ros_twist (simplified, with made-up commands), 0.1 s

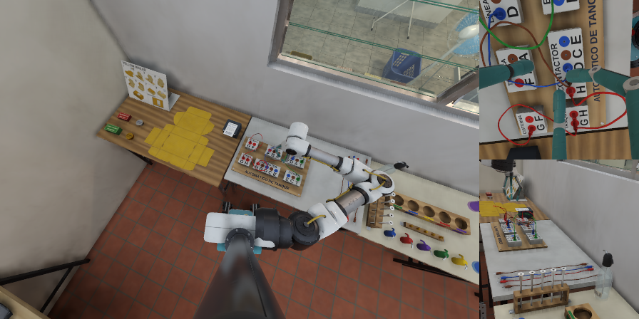R 426 -230 274, 1 0 -100, -55 84 0, 34, tips 0 -40 199, 13 8 199, -13 8 200. Base. Camera 31 -5 1207, 36 3 -93, 8 -100 0

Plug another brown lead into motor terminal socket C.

twist: {linear: {x: -0.085, y: -0.222, z: -0.035}, angular: {x: -0.01, y: 0.00, z: -0.98}}
gripper: {position: 0.035}
thumb: {thumb_x: 0.000, thumb_y: 0.000, thumb_z: 0.000}
index: {index_x: 0.000, index_y: 0.000, index_z: 0.000}
middle: {middle_x: 0.000, middle_y: 0.000, middle_z: 0.000}
cmd_vel: {linear: {x: 0.000, y: 0.000}, angular: {z: 0.00}}
